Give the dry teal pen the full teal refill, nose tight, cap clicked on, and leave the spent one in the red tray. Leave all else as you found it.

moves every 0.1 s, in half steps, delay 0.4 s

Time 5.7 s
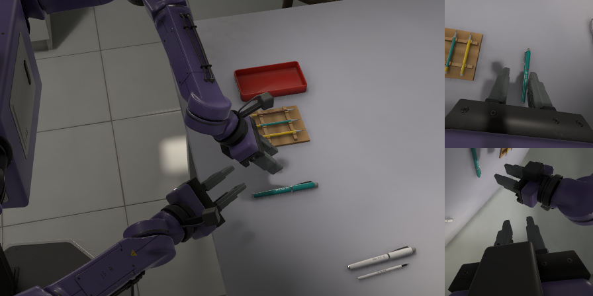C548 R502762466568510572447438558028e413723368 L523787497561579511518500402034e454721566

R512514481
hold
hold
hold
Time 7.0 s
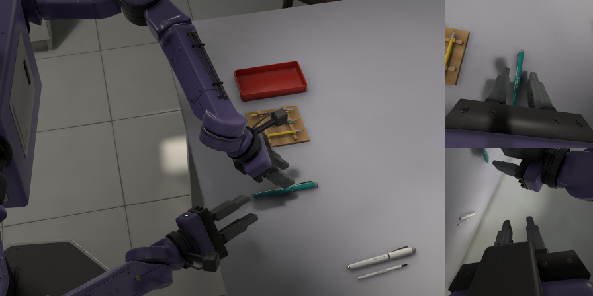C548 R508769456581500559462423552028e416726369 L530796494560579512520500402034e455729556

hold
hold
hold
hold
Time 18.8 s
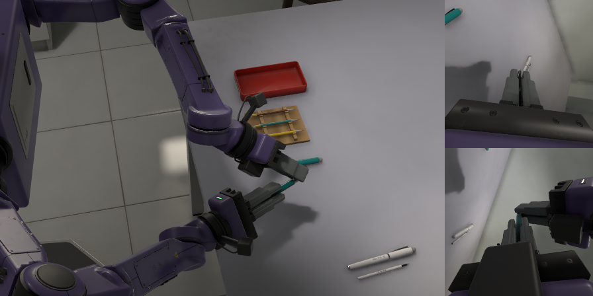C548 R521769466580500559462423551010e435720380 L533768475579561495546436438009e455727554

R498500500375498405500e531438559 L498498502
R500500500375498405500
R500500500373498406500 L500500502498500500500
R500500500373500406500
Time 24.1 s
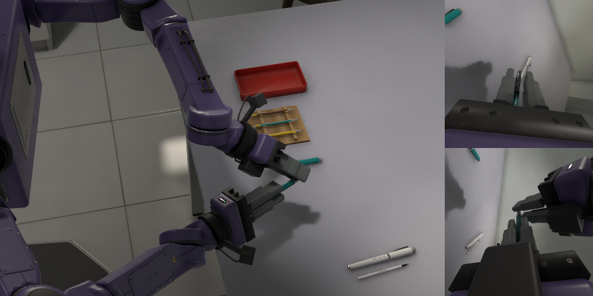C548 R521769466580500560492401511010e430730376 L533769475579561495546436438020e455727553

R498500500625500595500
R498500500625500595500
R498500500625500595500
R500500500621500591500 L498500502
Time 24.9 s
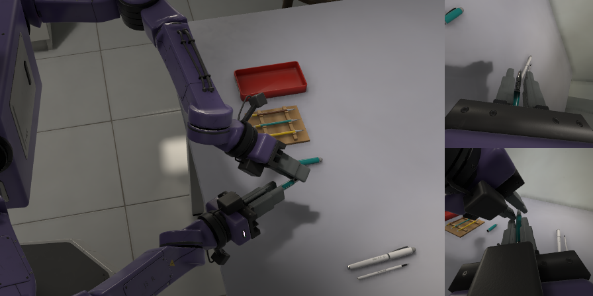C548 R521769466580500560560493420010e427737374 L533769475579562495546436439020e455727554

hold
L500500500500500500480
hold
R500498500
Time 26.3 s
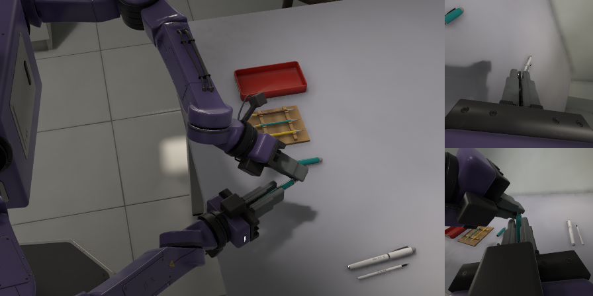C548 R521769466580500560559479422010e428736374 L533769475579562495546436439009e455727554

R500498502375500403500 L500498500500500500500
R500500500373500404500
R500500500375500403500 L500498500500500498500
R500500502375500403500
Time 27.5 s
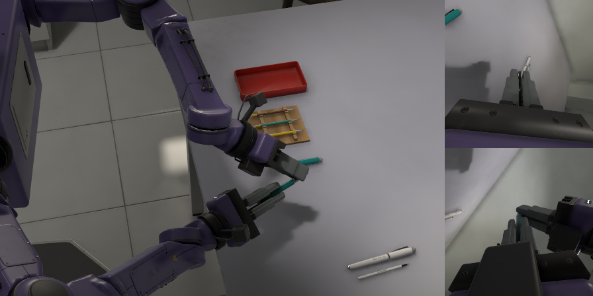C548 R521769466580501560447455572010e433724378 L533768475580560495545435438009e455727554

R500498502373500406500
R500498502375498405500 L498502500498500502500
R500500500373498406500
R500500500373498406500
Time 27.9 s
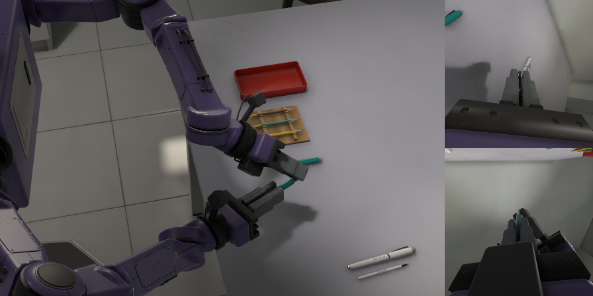C548 R521769466580500559444535575010e437717382 L533768475580560496546436439009e455726554

R500500500373500404500 L500502500
R500500502375498403500e532440571 L500502500
R500500502375498405500
R502500502373498406500
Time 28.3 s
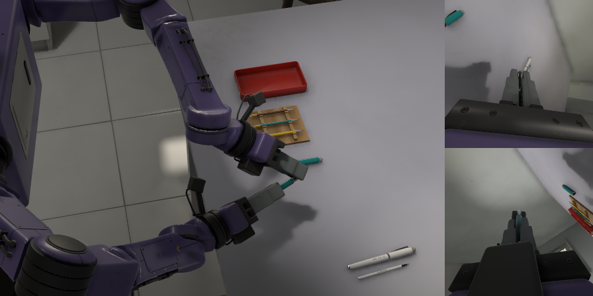C548 R521769466580501559477592530010e441708388 L533769476579561496546436439009e455727554

R500500502373500406500 L500502500
R500500502373500406500
R500500502373500406500e523458596 L500502498
R502500502379500411500
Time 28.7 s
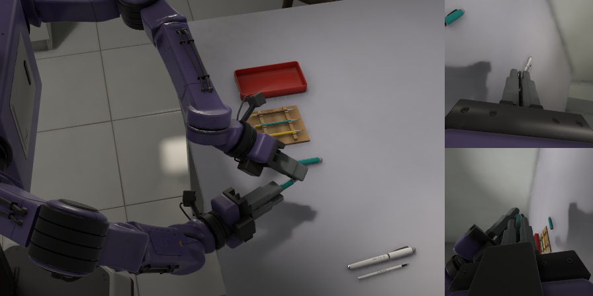C548 R521769466580500560525591466010e445699399 L533769476579561496546436439009e455727554

R502500502410500434500
R500498502445500460500 L502500500
hold
L500500498500500502500
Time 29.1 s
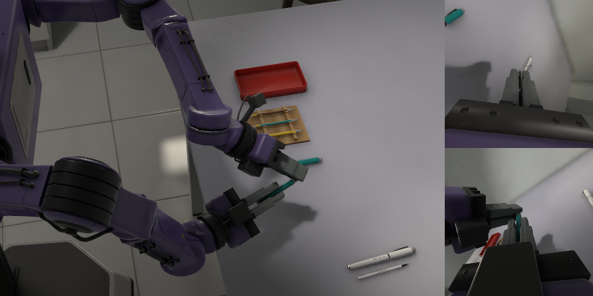C548 R521769466580500560555540426010e448694408 L533769475579561496546436439009e455727554

R500500500
hold
L500500500500500500500
L500500500500500500511
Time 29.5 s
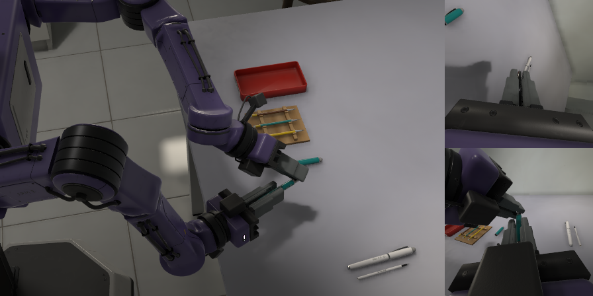C548 R521769466580501560559492420010e450691418 L533769475579561495546436439009e455727554

hold
R500500500506500503500
R500500500537500528500 L498498502
R500500500572500554500
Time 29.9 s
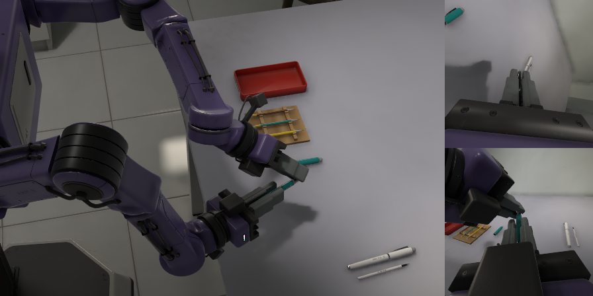C548 R521769466580501560559491420010e450691418 L533769475578562495547436439014e455727554

R500500500603500577500
R498500500618500587500e481536416 L498498502
R498498500623500593500 L496498502500498498500
R500498500625500595500 L496496502
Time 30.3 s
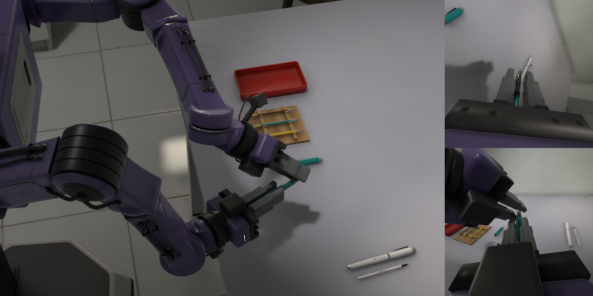C548 R522769466580500560560501420010e449692414 L533769475578562495547436439020e455727554

R500498500625500595500
R500498500627500594500 L498496500
R500500500627500592500 L498496498502500500500
R500498500627500592500e473558437
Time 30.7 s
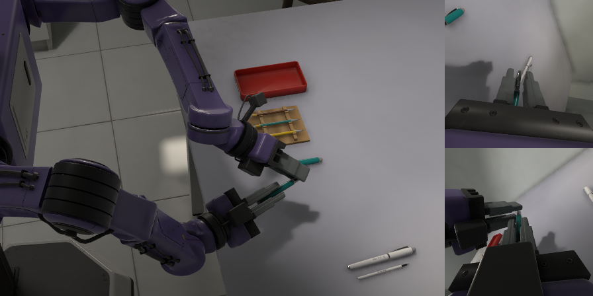C548 R521769466580500559547561436010e447696405 L533769475579562495547436439020e455727554

R500498500625500593500 L498496500
R500498498625500595500 L498496500
R500498498627500594500 L500496500500502498500
R500500498627500594500
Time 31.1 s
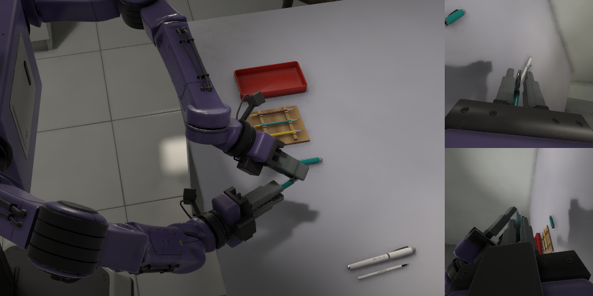C548 R522769467580500559499600501010e442707390 L532768476579561496547436439020e455726554

R498500498627500594500 L500498498
R498500498627500594500 L500498498
R500498500627500594500
R500498500625500595500 L500498498500502500500
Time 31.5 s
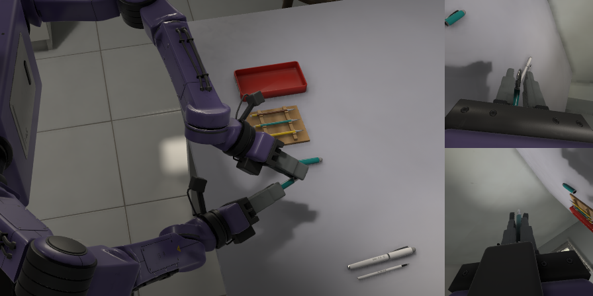C548 R522769466580500559456567560010e438715383 L532768476579561496546436439020e455726554

R500498500625500595500
R500500500625500595500 L502500500
R500500498627500594500 L502502500
R500500498627500594500
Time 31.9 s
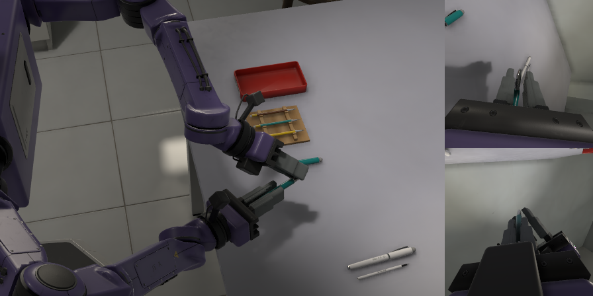C548 R521769466580500560441490580010e434723378 L532768475579561496546436439020e455726554

R500498498627500594500 L500502498500500502500
R500500500625500595500 L500502500
R500500500625500595500 L500502500498500502500
R498500500625500595500
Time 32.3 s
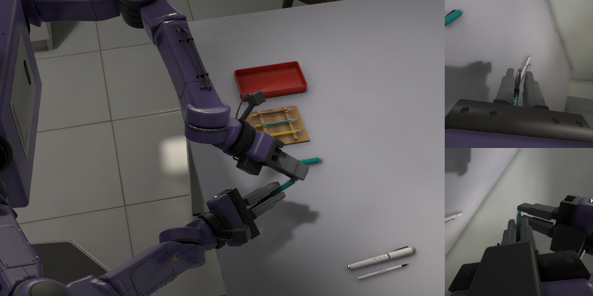C548 R521769466580500560464421549010e431728376 L532768475579561495545436438020e455726554

R498500500627500594500 L498502502
R498500500627500596500
R500498500627500596500
R500498500627500594500 L498502502
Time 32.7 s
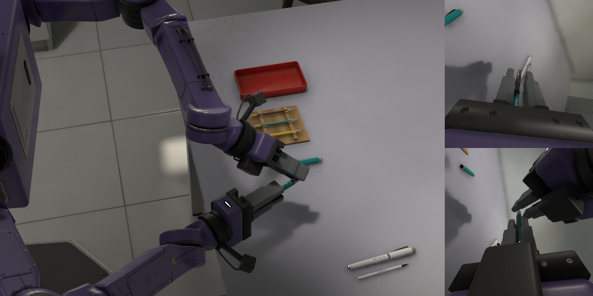C548 R522769466580500560510401487010e429732375 L532768475579561495546436438020e455726554

R500498500625500595500 L498502502500498502500
R500500500621500589500
R500500500590500568500
hold
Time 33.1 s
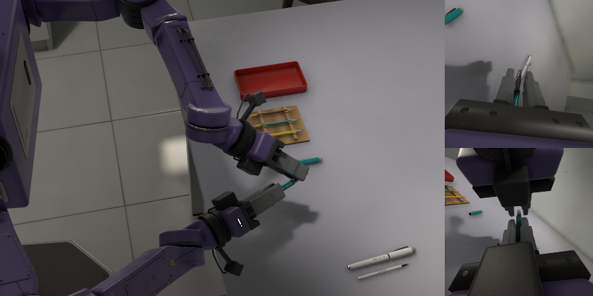C548 R521769466580500560547437438010e428735374 L532768475579561494546436439020e455727555

hold
hold
hold
L500498500500500498480
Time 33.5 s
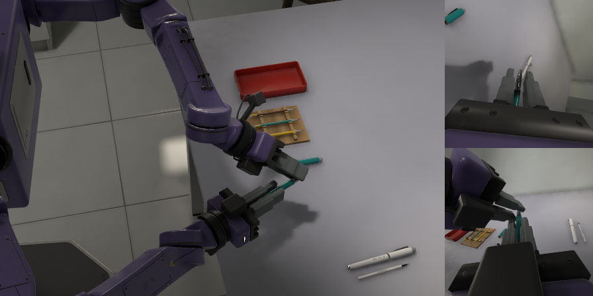C548 R521769466580500560559515421010e427737374 L532769475578562495547436439020e455726554

hold
hold
hold
R500500500495500494500
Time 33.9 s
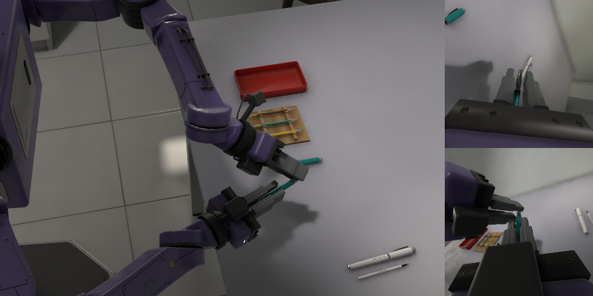C548 R521769466580500560558523422010e427738374 L532769475578562495547436439020e455726554

R500500500465500472500
R500500500428500446500 L500500500
R500500500397500423500
R500500500382500413500 L502500500500502500500
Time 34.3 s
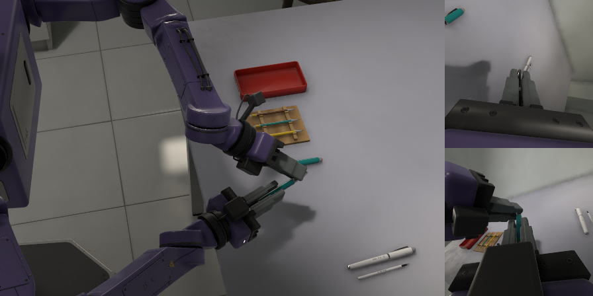C548 R521769466580500560558523422010e427738374 L532768475579561495546436439009e455726554

R500500500377500407500
R500500500375502405500 L502498500
R500500500375500405500
R500498500375500405500
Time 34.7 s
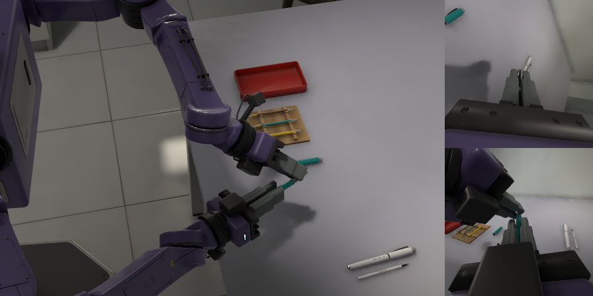C548 R521769466580500560557470424010e428736374 L532768475579561495546436439009e455726554

R500500500373500406500 L500498500
R500500500373500404500 L500496500502500498500
R500500500373500404500
R500500500375500403500
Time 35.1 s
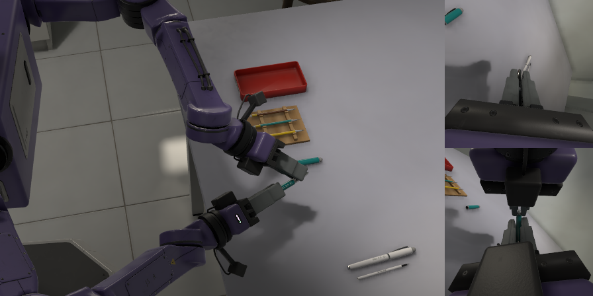C548 R521769466580500560526410466010e429733375 L532768475579561494546436438009e455727555

R500500500375500405500 L498498500
R500500500375500405500 L498498502
R500500500373500406500 L498498502500498500500
R500500500373500404500 L498498502
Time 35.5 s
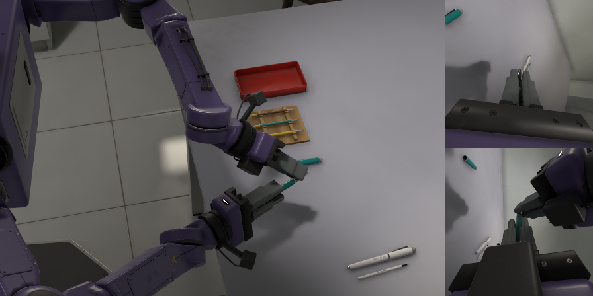C548 R522769466580500560478407530010e431729376 L532768475579561495545436438009e455726554

R500500500373500404500 L498498502
R500500500375500403500 L498498502500498500500
R500500500375500405500
R500500500375500405500 L498500502
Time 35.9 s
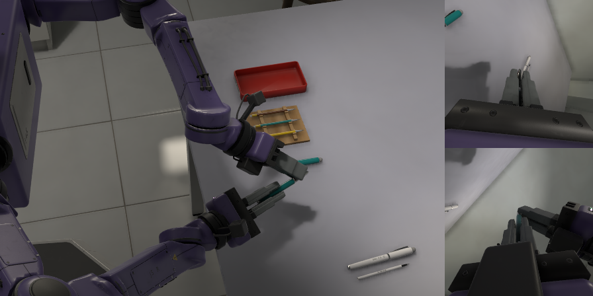C548 R521769466580501560447455572010e433725377 L532768475579561495545436438009e455726554

R500500500373500406500
R500500500373500406500e529440545 L498502502498498500500
R500500500373500406500
R500500500373500406500 L500502502498500502500
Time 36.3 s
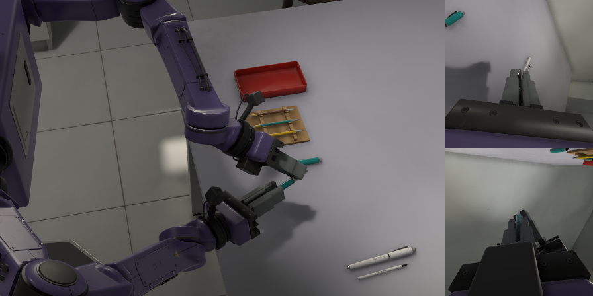C548 R521769466580500560447544572010e436717381 L532768476580560496546436438009e455726554

R500500500373500406500 L502502502498500502500
R500500500373500406500 L502502504
R500500500373500406500 L504502504
R500500500373500406500e527442580 L504502504
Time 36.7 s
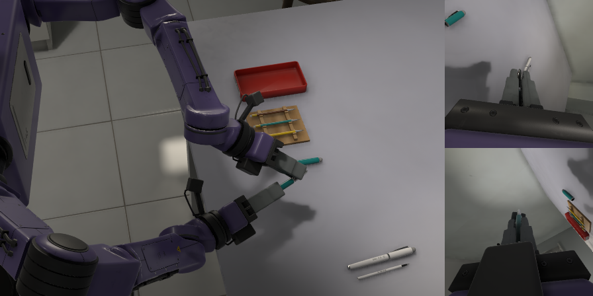C548 R521769466580500560483596523010e441709388 L532768476579561497546436439009e455726554

R500500500373500406500 L506502503498502500500
R498500498373500406500
R498500498373500406500
R500500500379500411500
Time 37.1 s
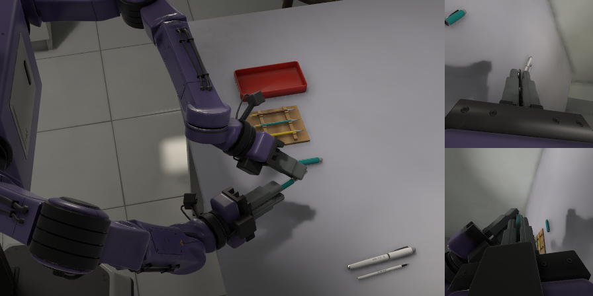C548 R522769466580500560531586459010e445700398 L532768476579562496547436439009e455726554

R500498500410500434500 L500500498
R500500500445500460500
R500500500
hold
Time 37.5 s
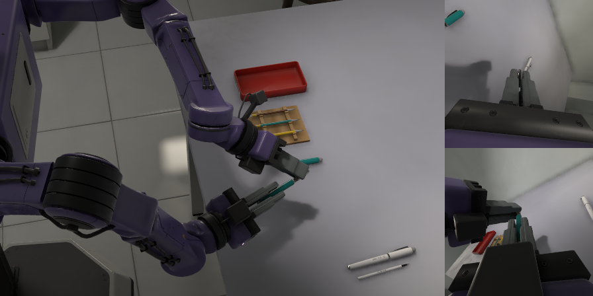C548 R521769466580500560559521422010e449693411 L533769476579561495547435439009e455727555

hold
hold
L535500528
L564504553502502502500
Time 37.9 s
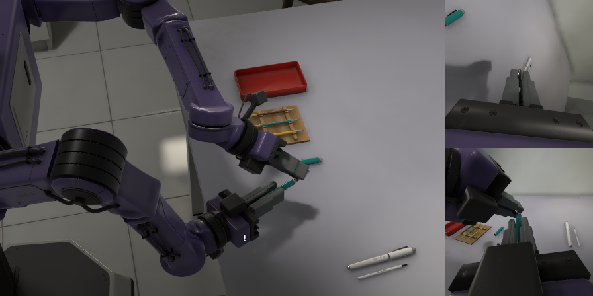C548 R521769466580500560560491420010e449691416 L533769476579561495546435439009e455727555

L558522570513508507500
L524540570525518511500
L485554564534524514500
L464560560540526518500
L456564559542528519500
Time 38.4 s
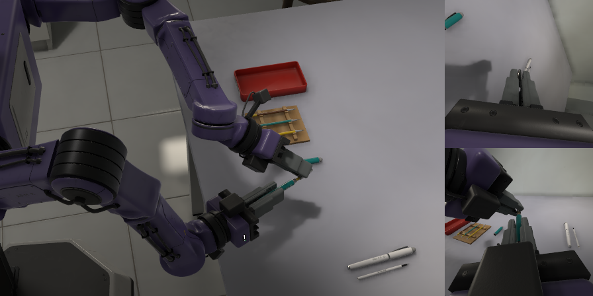C548 R521769466580500560560491420010e449691416 L536769478579562495547436439009e455728556

L454566559542528519500
L454566559542528519500
L454566559542528519500
L454566559544528519500
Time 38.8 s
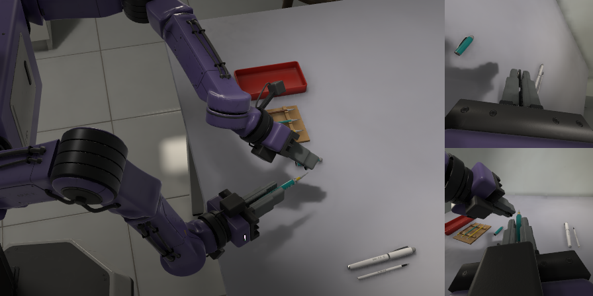C548 R521769466580500560560491420010e449691416 L538775489574567497543448426009e455728562

L456564557544528519500
L460564555540526518500
L465562548534522516500
L476562535523514511500
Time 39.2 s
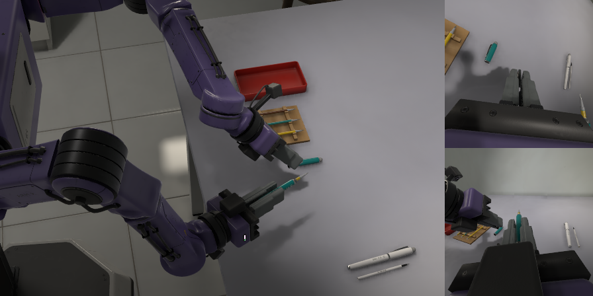C548 R521769466580500560560491420010e449691416 L531787499567575503534473410009e455727569

L484560520515508506500
L493546509
hold
hold
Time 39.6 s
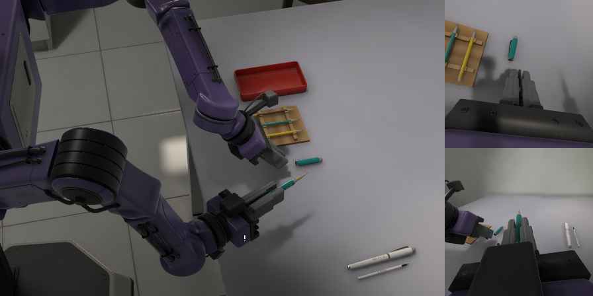C548 R521769466580501560560491420010e449691416 L525796507561579510522495403009e454727572

hold
hold
hold
L500500500500500500513
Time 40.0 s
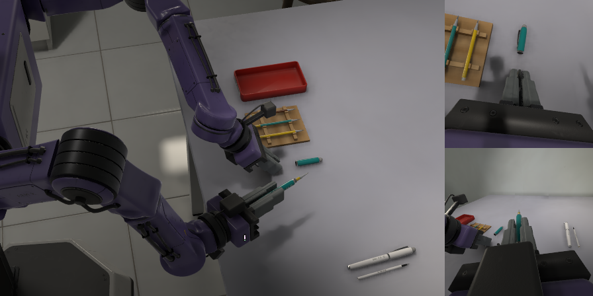C548 R522769466580501560560491420010e449691416 L524803508560579512520500402009e454729571

hold
hold
hold
L500486498498500500500
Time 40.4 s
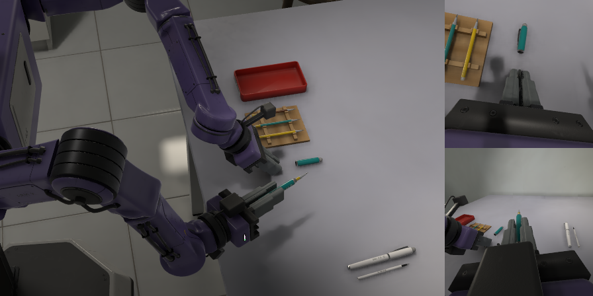C548 R521769466580500560560491420010e449691416 L523803508560579512520500402022e454729571

L502460498
L505436487490494497510
L511420471479486492500
L517418454469480489500
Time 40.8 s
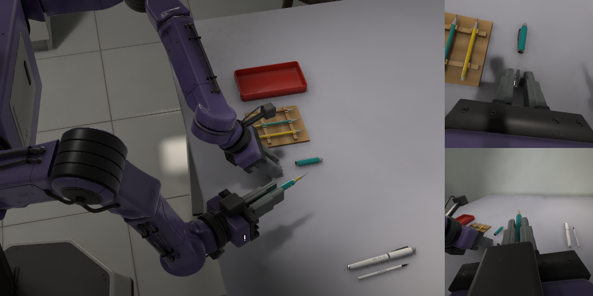C548 R521769466580501560560491420010e449691416 L523803508560579512520500402022e454729571

L520420445460476486500
L524422441458474485500
L523422439456472485500
L523424439456472485500
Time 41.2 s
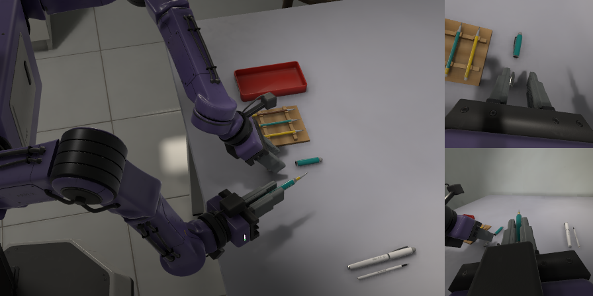C548 R521769466580500560560491420010e449691416 L525793505561579509525492404032e454725571

L521424439456472483500
L523424439456472483500
L521424439456474483500
L521432439458474485500
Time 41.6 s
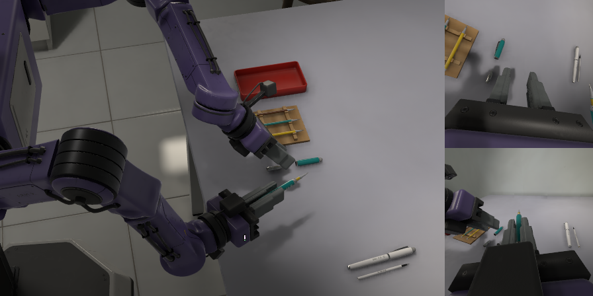C548 R521769466580501560560491420010e449691416 L528781496566575501536469412032e454725569

L517444438462478486500
L511470436471482489500
L505498439
L501516452
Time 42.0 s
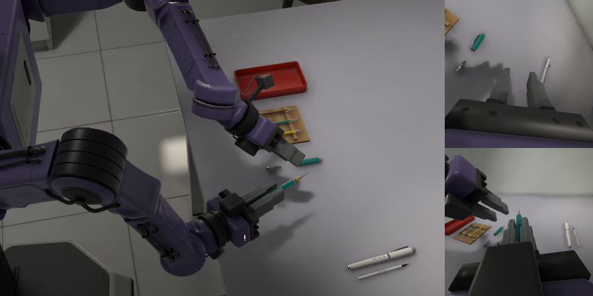C548 R521769466580500560560491420010e449691416 L532770487573568494545447428032e455725565

L498518468
L498512484498500498500
hold
hold
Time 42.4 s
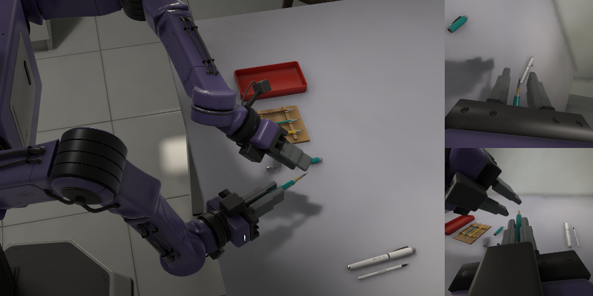C548 R521769466580501560560491420010e449691416 L533767478576564492547437439032e455726558

hold
hold
L500500500500500500468
hold
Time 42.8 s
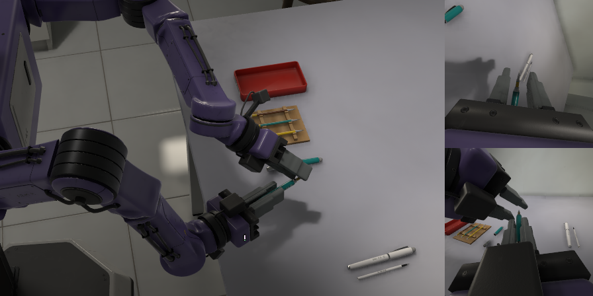C548 R521769466580501560560491420010e449691416 L533769476576564491547436440032e455727556

hold
hold
L511500511
L533500526
L559500546
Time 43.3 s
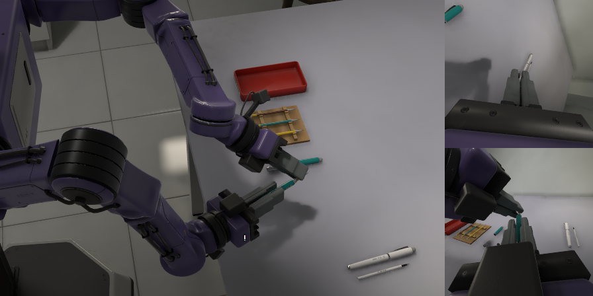C548 R521769466580501560560491420010e449691416 L533769476576564491547436440005e455728556

L579502560
L590502568
L595502572
L574508586504504502500
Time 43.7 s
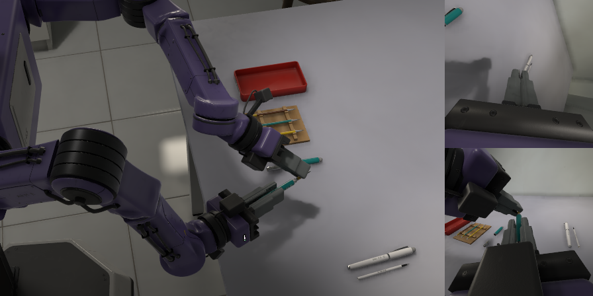C548 R521769466580500560560491420010e449691416 L536769478576564491547436439004e455728557

L538518608515510506500
L500528629523516509500
L476534644530520513500
L464536647532522513500
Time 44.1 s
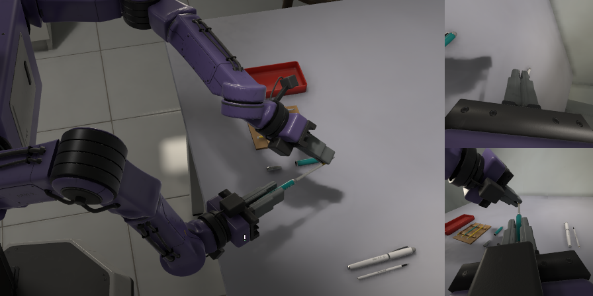C548 R521769466580501560560491420010e449691416 L550769489576564491547436439004e455731559

L460538649532522515500
L458538650532522515500
L458540650534522516500
L458540650534522516500e457496597
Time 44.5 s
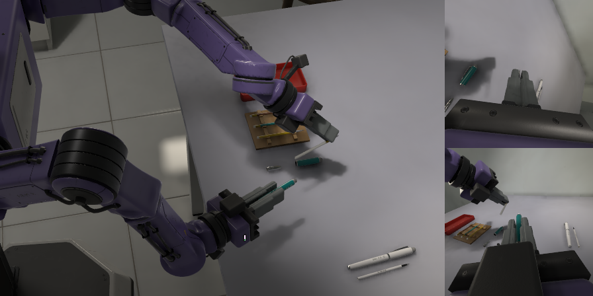C548 R521769466580500560560491420010e449691416 L549774509572569493544447427004e454730575

L458540650534522516500
L458538650534522514500
L459540652534522514500
L459538652532522515500
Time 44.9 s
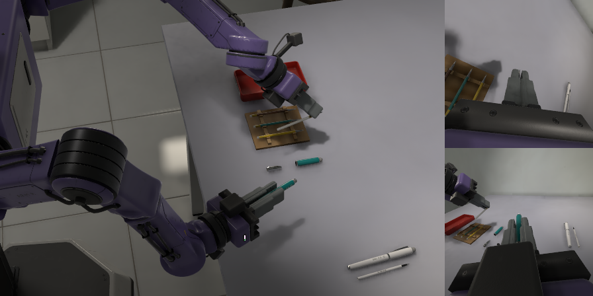C548 R521769466580500560560491420010e450691416 L543779531567574498538463415004e448729592

L461536651532522515500
L463534639530520515500
L467530622528518513500
L474522589521514510500
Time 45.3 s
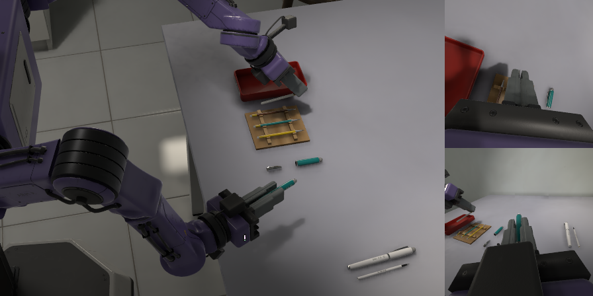C548 R521769466580501560560491420010e450691416 L538785551562578503530479407004e442728602

L484512554
hold
hold
L500502502
